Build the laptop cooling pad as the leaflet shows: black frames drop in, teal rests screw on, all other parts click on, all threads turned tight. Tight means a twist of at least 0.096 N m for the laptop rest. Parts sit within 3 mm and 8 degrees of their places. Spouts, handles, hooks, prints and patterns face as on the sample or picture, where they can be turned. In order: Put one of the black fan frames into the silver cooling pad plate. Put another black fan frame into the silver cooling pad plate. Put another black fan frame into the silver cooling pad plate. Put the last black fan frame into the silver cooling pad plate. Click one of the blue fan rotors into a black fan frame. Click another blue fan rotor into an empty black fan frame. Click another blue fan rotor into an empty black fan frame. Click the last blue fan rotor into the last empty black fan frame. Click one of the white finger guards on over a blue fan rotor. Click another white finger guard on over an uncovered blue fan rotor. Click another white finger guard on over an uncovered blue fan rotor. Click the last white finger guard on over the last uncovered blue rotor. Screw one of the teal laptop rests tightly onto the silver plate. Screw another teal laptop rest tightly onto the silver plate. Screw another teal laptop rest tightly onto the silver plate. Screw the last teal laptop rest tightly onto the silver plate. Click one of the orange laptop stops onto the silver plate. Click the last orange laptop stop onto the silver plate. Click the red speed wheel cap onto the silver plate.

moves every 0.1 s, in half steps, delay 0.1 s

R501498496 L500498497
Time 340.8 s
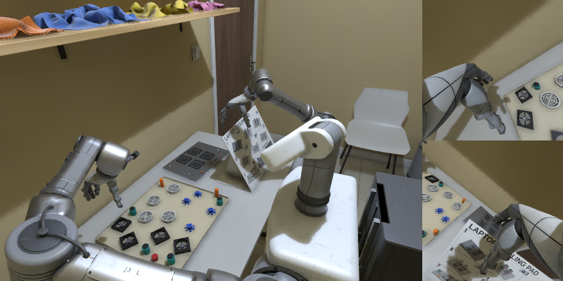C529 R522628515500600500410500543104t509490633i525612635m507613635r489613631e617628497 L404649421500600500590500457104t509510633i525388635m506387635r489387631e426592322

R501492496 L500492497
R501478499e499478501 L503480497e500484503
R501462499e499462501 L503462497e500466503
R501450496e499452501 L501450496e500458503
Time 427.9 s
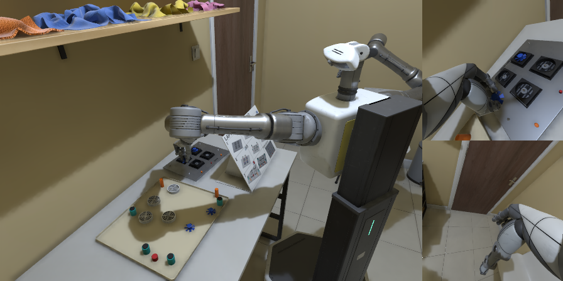C529 R697614623500600500455500589104t509490633i525612635m507613635r489613631e762615552 L460684534500600500560499420019t516467634i526430636m507435634r488454561e475589439

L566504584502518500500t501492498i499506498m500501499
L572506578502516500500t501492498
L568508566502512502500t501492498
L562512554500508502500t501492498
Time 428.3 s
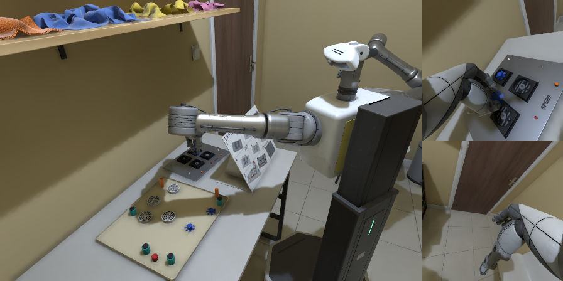C529 R697614623500600500455500589104t509490633i525612635m507613635r489613631e762615551 L474685554500600500548500413019t516468634i526430636m507435634r488454561e472594455

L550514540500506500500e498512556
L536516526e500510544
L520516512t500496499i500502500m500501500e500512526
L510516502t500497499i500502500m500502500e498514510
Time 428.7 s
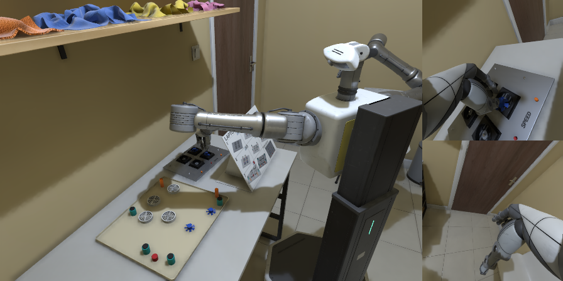C529 R697614623500600500455500589104t509490633i525612635m507613635r489613631e762615552 L485688563500600500544500410008t517461632i525436634m507436634r488454561e471597467

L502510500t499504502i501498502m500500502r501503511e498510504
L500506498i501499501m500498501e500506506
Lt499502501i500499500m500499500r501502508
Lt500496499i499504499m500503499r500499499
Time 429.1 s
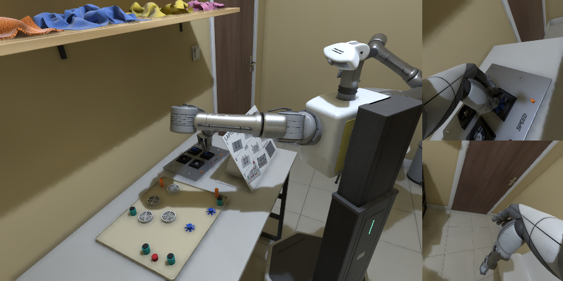C529 R697614623500600500455500589104t509490633i525612635m507613635r489613631e762615551 L486691564500600500545500410008t517460633i525435635m507436635r489457569e471599469

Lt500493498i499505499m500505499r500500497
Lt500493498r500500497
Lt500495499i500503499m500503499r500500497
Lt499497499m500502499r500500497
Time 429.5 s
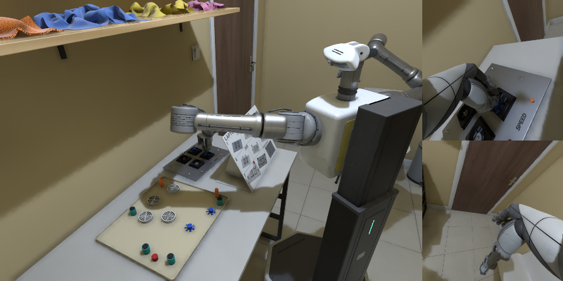C529 R697614623500600500455500589104t509490633i525612635m507613635r489613631e762615551 L486691564500600500544500410000t518455632i525440634m507440634r489457568e471600469

L500496498t498512503i501494501m500493502r500500504
L500488498t497515503i501490502m500489502
L500482498498500502500t497517502i501488501m500487502
L502482498492502506500r500500502
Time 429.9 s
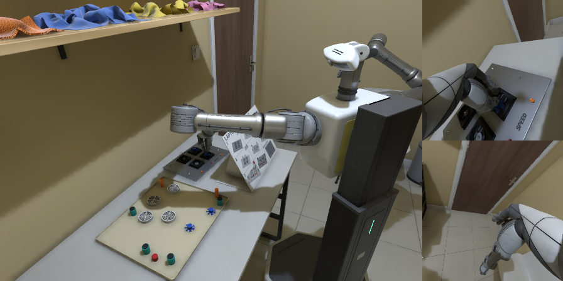C529 R697614623500600500455500589104t509490633i525612635m507613635r489613631e762615552 L486690564500600500544500410010t517462634i525435635m507435635r489457569e471599468

L504486500486502510500t499505500i500496500
L506492502480502516500
L508496502476504518500
L508496502476504518500
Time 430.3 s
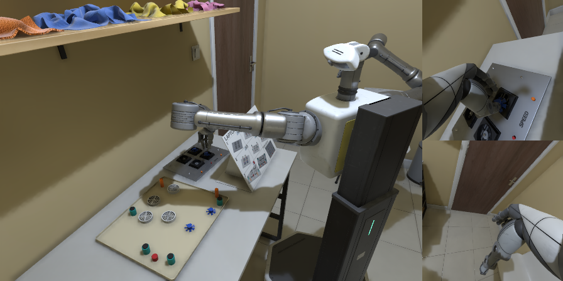C529 R697614623500600500455500589104t509490633i525612635m507613635r489613631e762615551 L486688564492599490544495410028t515472634i526427635m507427635r489457571e471597473

L508496500478504516500
L506498498484504514500
L504500500490502510500
L502500498492502506500
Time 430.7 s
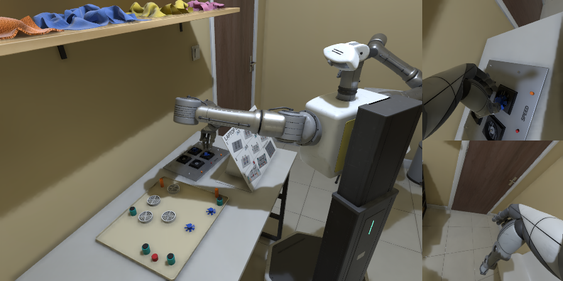C529 R697614623500600500455500589104t509490633i525612635m507613635r489613631e762615552 L487687564480595476542486410028t515472634i526427635m507427635r489457571e473596482

hold
L500498498498500502500
hold
hold
